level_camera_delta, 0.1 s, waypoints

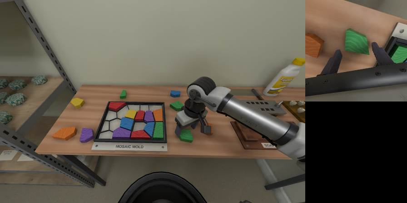R 145 455 280, -1 100 0, -90 -1 -44, 72. Base. Camera 502, 0 71 71, 100 0 0

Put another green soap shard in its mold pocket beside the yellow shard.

R500513500500499499500 B500500500
